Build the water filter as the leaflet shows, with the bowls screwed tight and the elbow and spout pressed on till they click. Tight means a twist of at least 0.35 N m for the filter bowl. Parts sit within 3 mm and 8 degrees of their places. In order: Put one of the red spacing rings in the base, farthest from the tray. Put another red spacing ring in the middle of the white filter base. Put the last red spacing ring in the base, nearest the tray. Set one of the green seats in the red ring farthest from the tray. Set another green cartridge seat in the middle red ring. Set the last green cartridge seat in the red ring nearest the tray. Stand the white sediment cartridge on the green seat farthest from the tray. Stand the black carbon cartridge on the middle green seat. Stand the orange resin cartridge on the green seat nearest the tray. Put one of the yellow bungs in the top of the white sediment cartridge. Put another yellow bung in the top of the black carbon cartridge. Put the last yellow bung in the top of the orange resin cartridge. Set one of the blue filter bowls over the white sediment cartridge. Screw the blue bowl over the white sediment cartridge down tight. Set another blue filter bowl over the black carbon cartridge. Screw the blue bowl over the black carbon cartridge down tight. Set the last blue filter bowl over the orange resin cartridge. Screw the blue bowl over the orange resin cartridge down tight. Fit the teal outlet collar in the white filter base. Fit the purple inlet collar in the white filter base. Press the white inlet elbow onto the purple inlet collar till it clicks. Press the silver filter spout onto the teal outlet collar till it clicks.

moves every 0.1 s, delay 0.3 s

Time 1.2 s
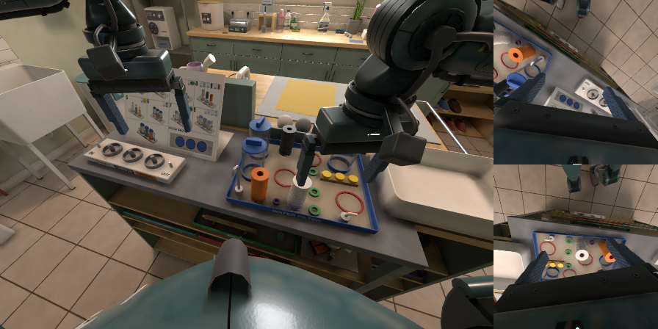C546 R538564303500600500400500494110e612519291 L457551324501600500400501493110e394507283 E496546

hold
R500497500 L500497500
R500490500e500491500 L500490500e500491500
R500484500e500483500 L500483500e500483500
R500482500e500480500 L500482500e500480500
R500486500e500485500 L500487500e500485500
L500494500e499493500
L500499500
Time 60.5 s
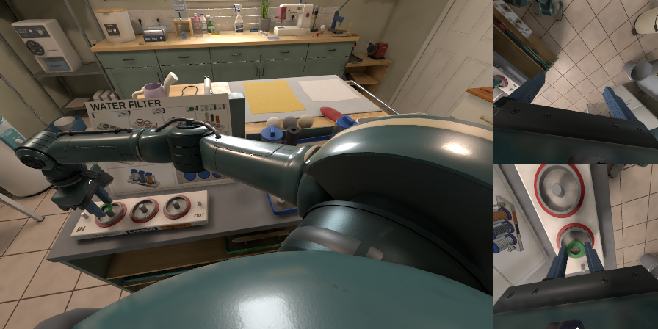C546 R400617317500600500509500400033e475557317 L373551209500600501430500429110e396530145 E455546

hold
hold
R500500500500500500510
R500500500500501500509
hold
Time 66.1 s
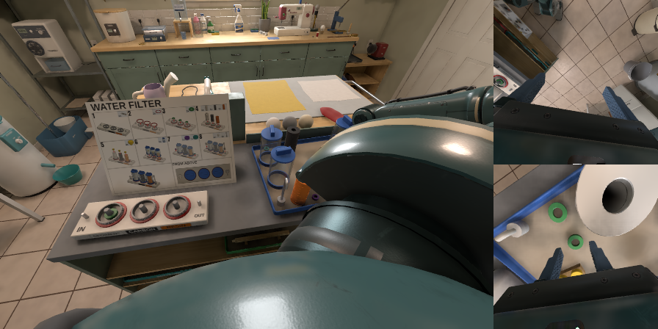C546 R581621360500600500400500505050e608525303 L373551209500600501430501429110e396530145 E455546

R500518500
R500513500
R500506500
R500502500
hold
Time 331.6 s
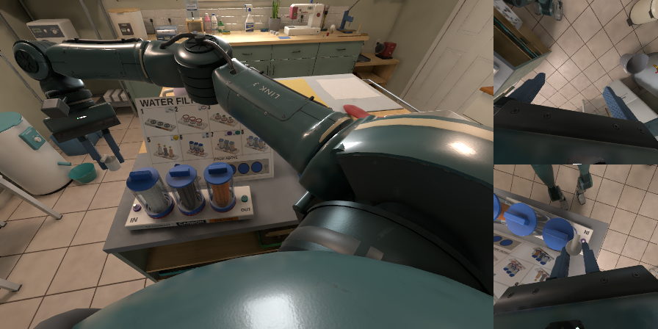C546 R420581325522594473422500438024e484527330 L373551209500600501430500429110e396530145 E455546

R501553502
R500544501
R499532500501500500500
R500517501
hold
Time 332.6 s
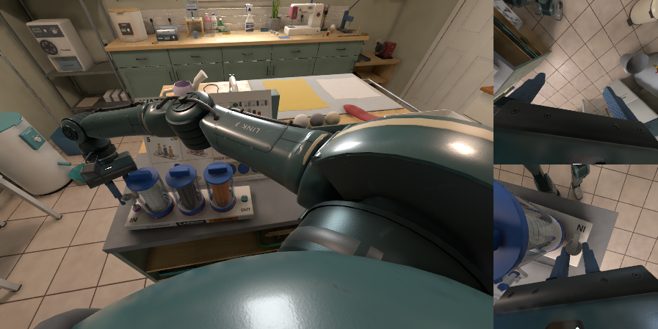C546 R417614324521594472421500439024e477546323 L373551209500600501430500429110e396529145 E455546

R500508500
R499508500
R500508500
R500505500
hold
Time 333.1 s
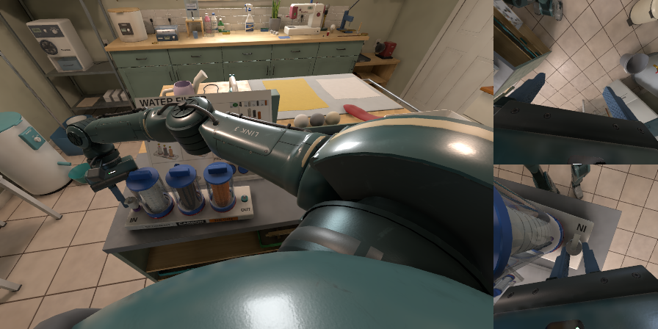C546 R417619323521594472421500439024e477548322 L373551209500600501430500429110e396529145 E455546

hold
R500502500
R500504500
R500505500
R500506500
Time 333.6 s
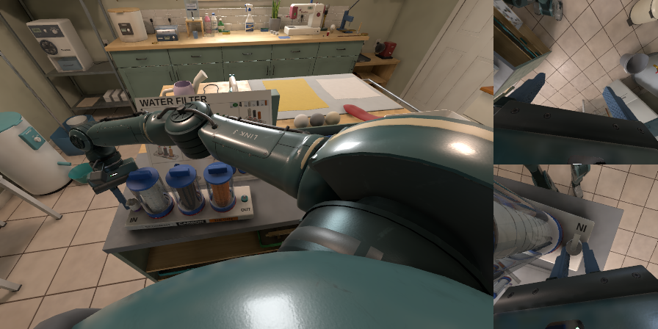C546 R417620323521594472421500439024e476550321 L373551209500600501430500429110e396529145 E455546

R500508500
R500510500
hold
R500509500501500500500
hold
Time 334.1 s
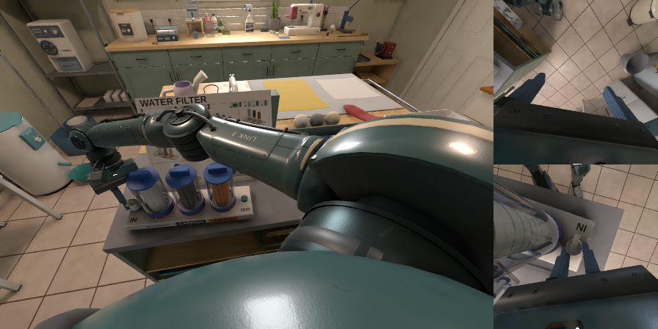C546 R417621324521594472421500439025e475551320 L373551209500600501430500429110e396530146 E455546

hold
R500506501
R500504500
R500501500
R500498500
hold
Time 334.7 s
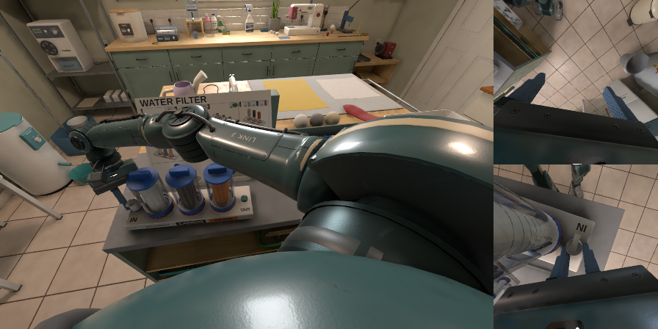C546 R417621324522594472421500439024e475551320 L373551209500600501430500429110e396530146 E455546

hold
hold
hold
R500500500500499500512
hold
hold
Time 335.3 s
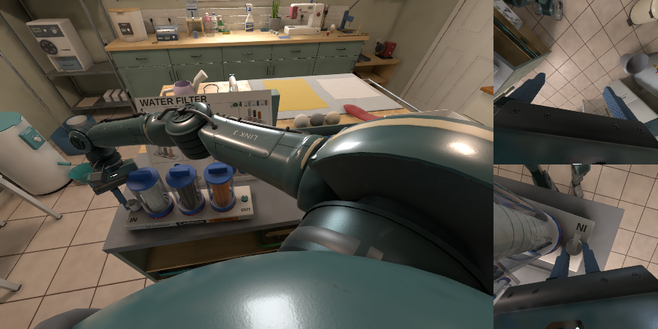C546 R417621323521594473420500439024e476550321 L373551209500600501430500429110e396529145 E455546

hold
R500500501
R500495500
R500489500
R500481500
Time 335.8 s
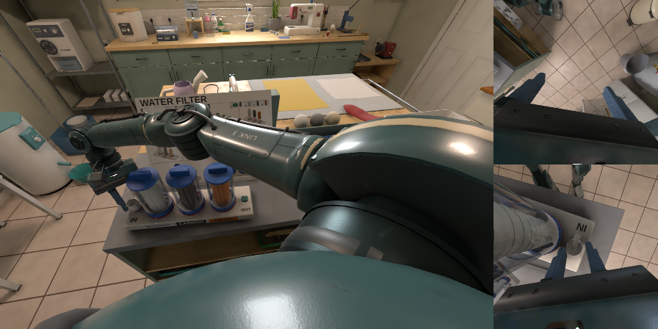C546 R417621323521594473421500439036e476550321 L373551209500600501430500429110e396529145 E455546

R500472499e504481508
R500460499e505473509
R501450500
R501446500
R502446500499500500488
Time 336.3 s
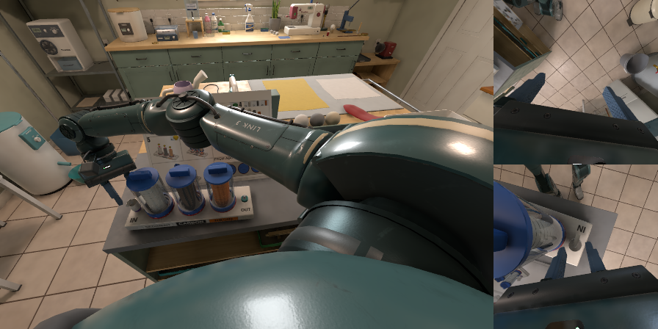C546 R417611323521594473421500439036e477545323 L373551209500600501430501429110e396530145 E455546

R506447499499501500500
R513449500500502500500e518470512
R527458502501504500500e533470523
R539469504502506501500e546475531
R548484505502507501500e555484533
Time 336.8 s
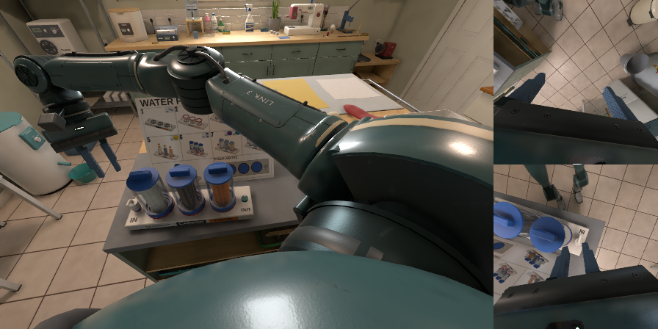C546 R420579324520594473420500440024e483526329 L373551209500600501430501429110e396530145 E455546

R552497504502507501500e558492530
R553505504503508502500e558496525
R553508505503508502500e559501520
R553509505502508501500e557502514
R553510506502508501500
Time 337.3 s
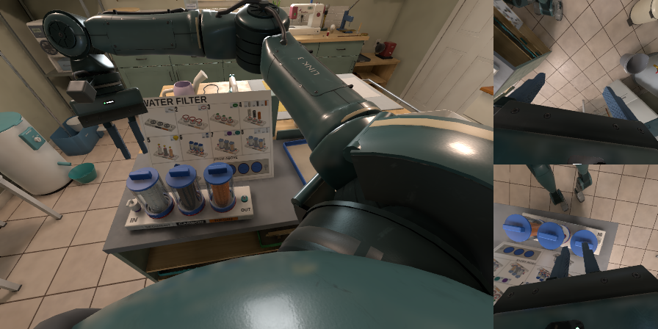C546 R442571326515596476414500449024e506519343 L373551209500600501430501429110e396530145 E455546

R553510505503508501500
R554509505503508501500
R554509505503508500500
R553509506503508500500
R553510506503507501500
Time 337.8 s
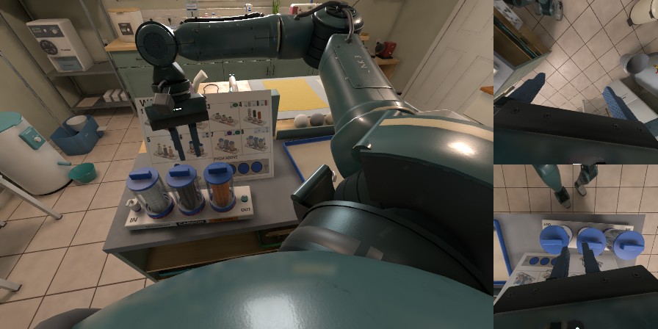C546 R470575329508598480407500463024e538520350 L373551209500600501430501429110e396530145 E455546

R553510506503507501500
R553509505504508500500
R553508505504508500500
R553508506503507500500
R553508506503507500500
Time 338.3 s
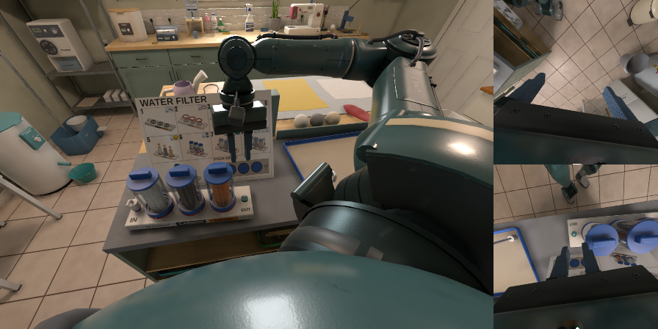C546 R499580332503599485403499477024e570528344 L373551209500600501430501429110e396530145 E455546

R554509506504508500500e541530453
R553509506504508499500
R553509506503508500500e532522446
R554509506503508500500e528507443
R554510506504507499500e525493442
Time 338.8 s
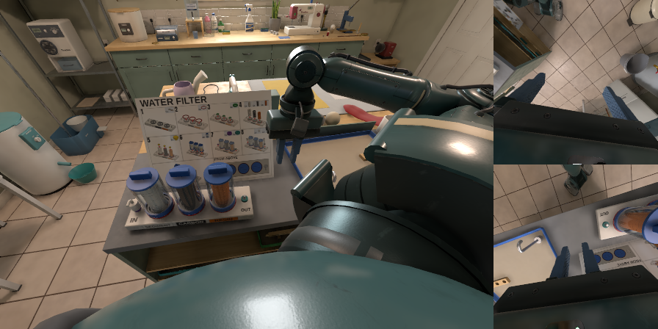C546 R528584335500600492400499491024e597544323 L373551209500600501430501429110e396530145 E455546

R552511506504507499500e519484445
R543512506503506499500e512488457
R530512504503504499500e506497470
R515508502
R505502501500501499500
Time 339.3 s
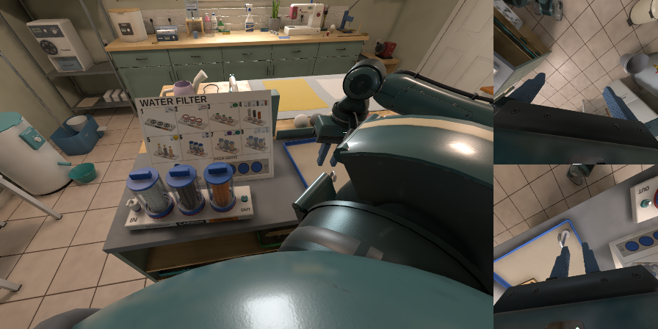C546 R556589338499600498400499505024e612546293 L373551209500600501430501429110e396530145 E455546

hold
hold
R500505500500505499500
R500511500500510499500
R500516500500507499500
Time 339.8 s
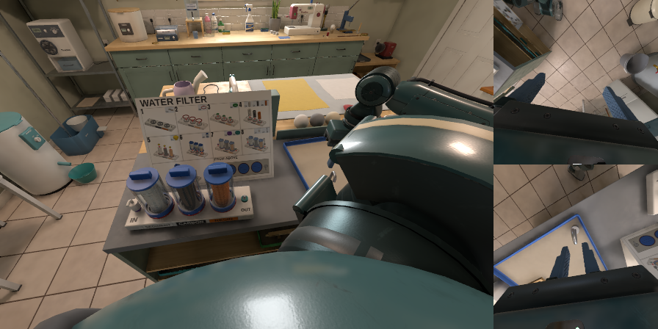C546 R562592339500600499400500508024e614545285 L373551209500600501430500429110e396530145 E455546

R500520500
R500522500
R500521500e499503501
R500514500
R499507501500501500500
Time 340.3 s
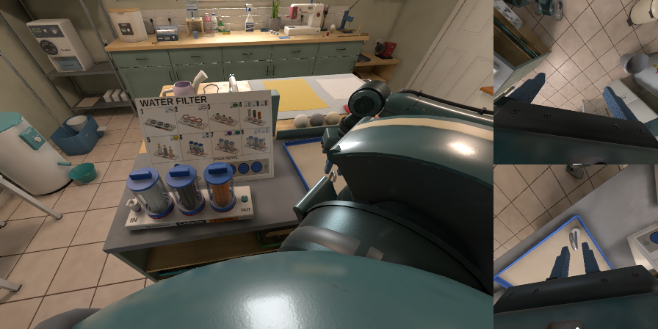C546 R562600339502600499401502517024e614544285 L373551209500600501430500429110e396530145 E455546

hold
R500500500500500500500
hold
R500500500500500500476
R500500500
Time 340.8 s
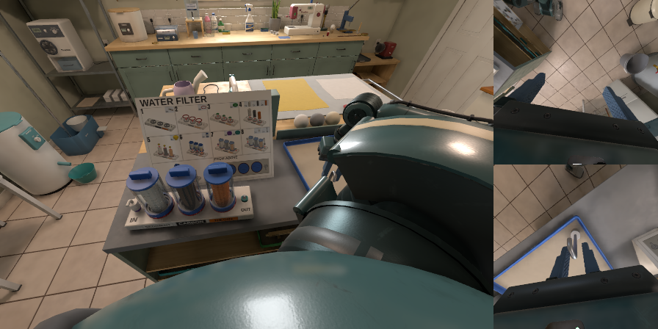C546 R562605339502600499402502518024e614545286 L373551209500600501430500429110e396530145 E455546

hold
hold
hold
hold
hold
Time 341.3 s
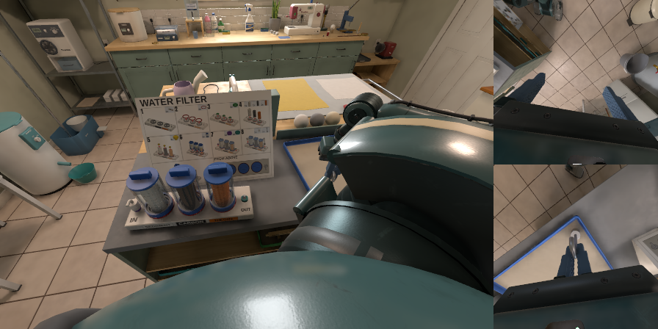C546 R562605339502600499402502518007e614545286 L373551209500600501430500429110e396530145 E455546

hold
R500488500
R499475500
R492463498500499500500e499501506
R483459497500497500500e498501515
R469470496500495500500e493498531
R456484495499494500500
R449493494499494500500
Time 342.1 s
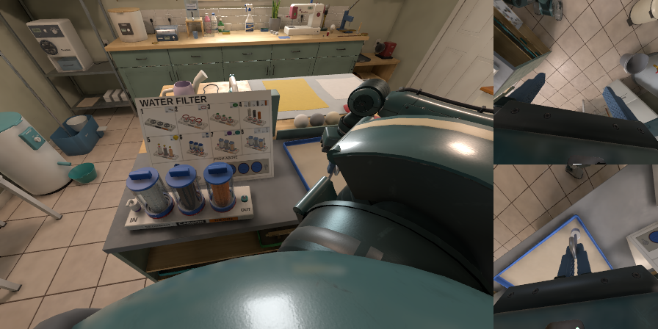C546 R561595339502600500402502517007e614545286 L373551209500600501430500429110e396530145 E455546

R448497494500494501500
R448499494500493501500
R448499493500493501500
R448499494500493501500
R449499494500494501500
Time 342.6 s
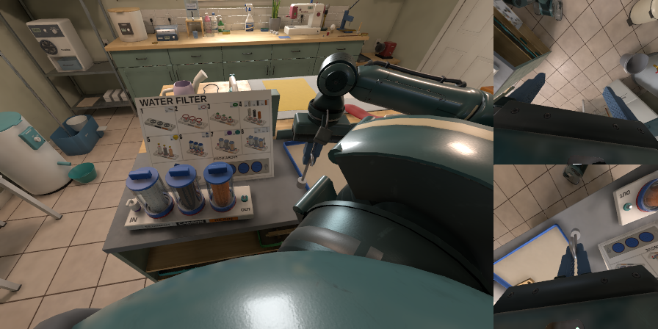C546 R538586336502600500400502507007e607541309 L373551209500600501430500429110e396529145 E455546

R449500494500494501500
R451504494500494501500e452492536
R463511496500495501500e462494524
R478516498
R492512499500499501500
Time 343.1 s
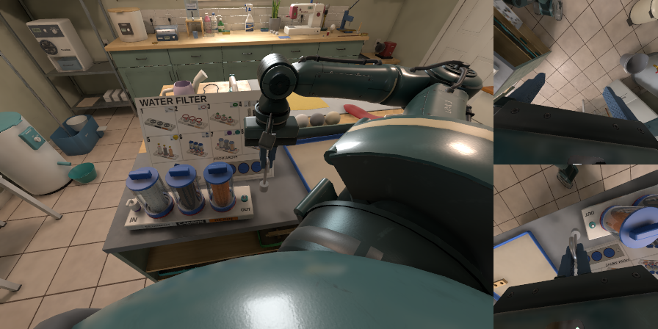C546 R510586332501600500400501494007e585537336 L373551209500600501430500429110e396529145 E455546

R498504500
hold
hold
R500503503500500499500
R499506505
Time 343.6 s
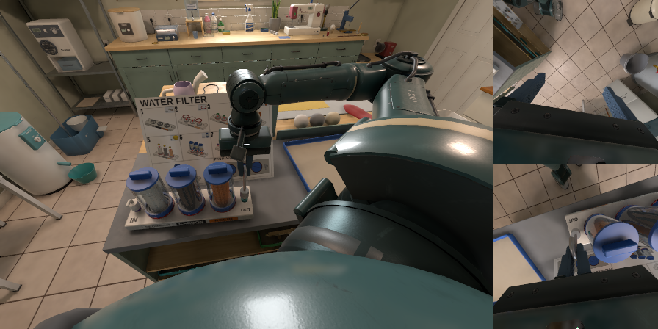C546 R499592331500600499401499489007e573536343 L373551209500600501430500429110e396530145 E455546

R499506504
R500504501
R500504500
R500506500
R500508500
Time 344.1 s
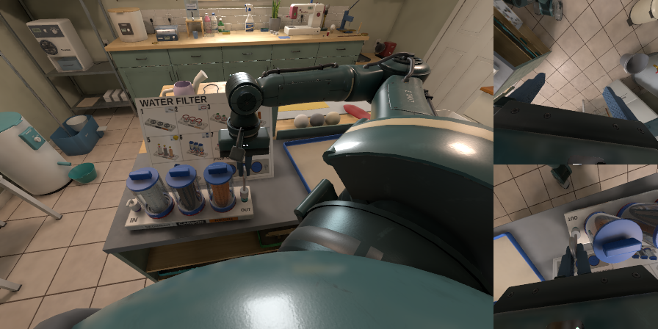C546 R498594332501600499401500489007e573537343 L373551209500600501430500429110e396530145 E455546

R500508500
R500505500
hold
hold
R500504500
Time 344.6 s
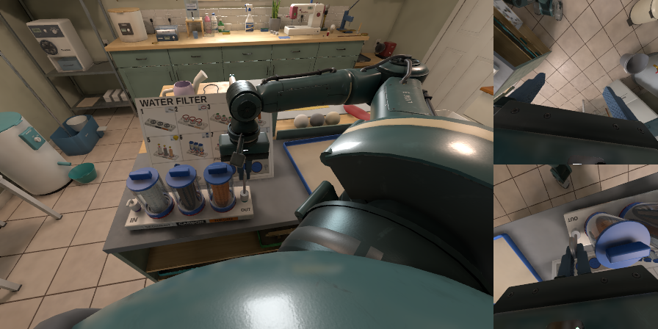C546 R498597332500600499401500489007e573538343 L373551209500600501430500429110e396530145 E455546

R500506500
R500507500
R500509501
R500511501
R500512501
hold
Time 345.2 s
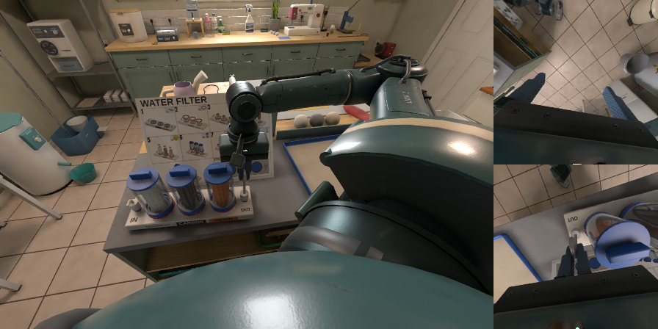C546 R498597333501600500401501489007e573538344 L373551209500600501430501429110e396530146 E455546

hold
R500509500
R500505500
R500501500
R500498500
R500497500
hold
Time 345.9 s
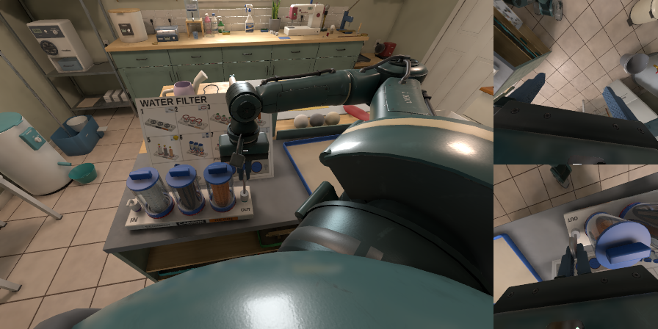C546 R498597332501600500401500489007e573538344 L373551209500600501430501429110e396530145 E455546

hold
R500498500
R500500500500500500515
hold
R500500500
hold
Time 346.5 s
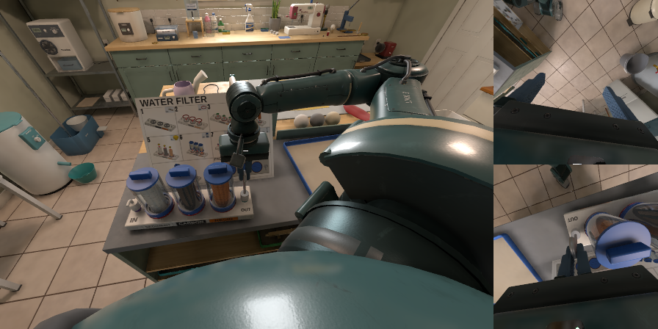C546 R499597332501600500401501489008e573538343 L373551209500600501430500429110e396530145 E455546

R500500500
R500495500
R500489500
R500481500
R501473499
R507463500
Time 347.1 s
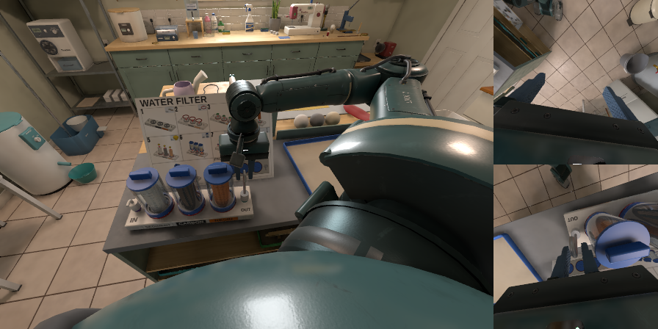C546 R498596332501600500401500489022e573538343 L373551209500600501430500429110e396530145 E455546

R516457501500500500538
R530462502
R540472503
R538483504
R530490503500499500500
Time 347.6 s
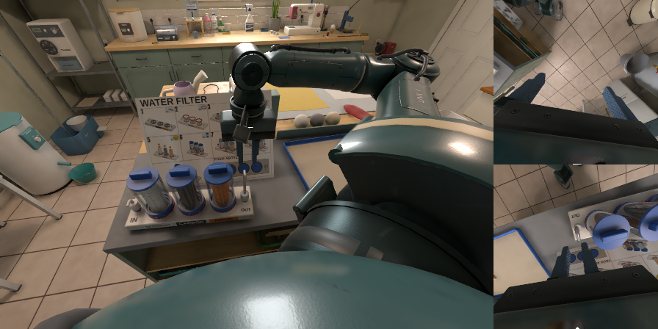C546 R502579333500600500401500490026e576534342 L373551209500600501430501429110e396530145 E455546

R517496502
R506499500
hold
hold
hold
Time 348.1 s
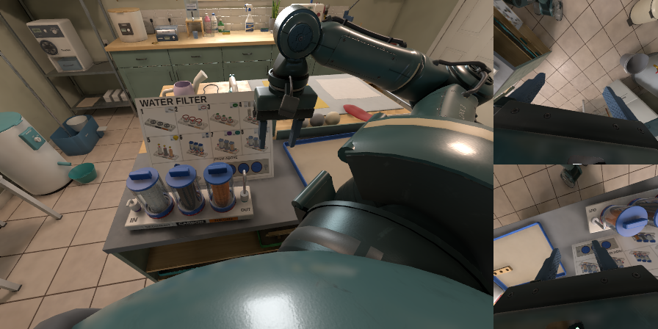C546 R518570334500600500401500489060e590537331 L373551209500600501430501429110e396530145 E455546

hold
hold
hold
hold
hold
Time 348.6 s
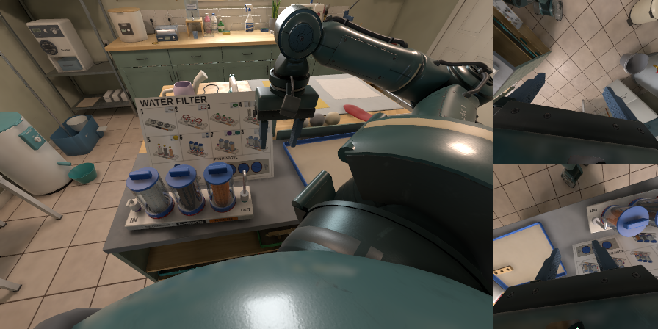C546 R518570334500600500401500489060e590537331 L373551209500600501430500429110e396530145 E455546

hold
hold
hold
hold
hold
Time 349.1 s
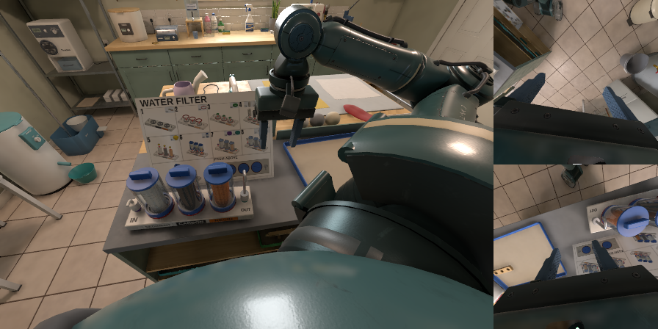C546 R518570334500600500401500489060e590537331 L373551209500600501430500429110e396530145 E455546

done
